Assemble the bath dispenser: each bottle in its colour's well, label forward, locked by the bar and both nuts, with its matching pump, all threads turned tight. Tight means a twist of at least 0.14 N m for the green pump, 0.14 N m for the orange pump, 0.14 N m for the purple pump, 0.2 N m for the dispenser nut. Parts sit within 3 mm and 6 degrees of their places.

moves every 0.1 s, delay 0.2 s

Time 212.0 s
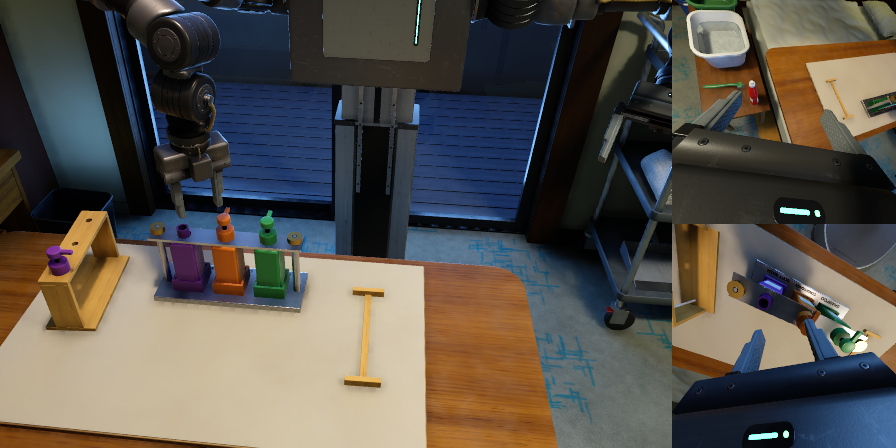C538 R440653457495600504578501562056e402558491 L616620436458564436415497553110e682583530

R469502496503464505500
R469502496502464506500
R469503495502464506500
R469502494501463506500
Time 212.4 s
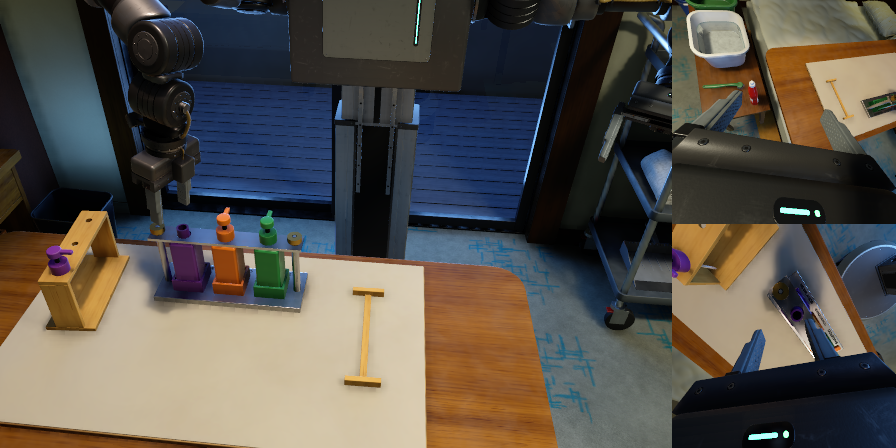C538 R428654455487599504538502592056e401557492 L616620436458564436415497553110e682583530

R469502494501463506500
R470502494500464506500
R470503494499464506500
R471503494499464505500e478509519
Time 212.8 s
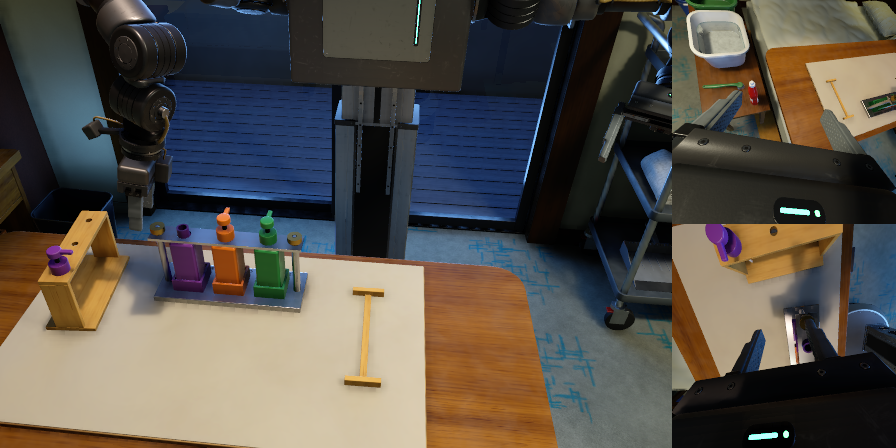C538 R417655452479598497495502600056e398557495 L616620436458564436415497553110e682583530

R471503493498464505500e473517523
R470503493497463505500e470521528
R471503493497463505500e469524532
R472502493496463505500e469526536
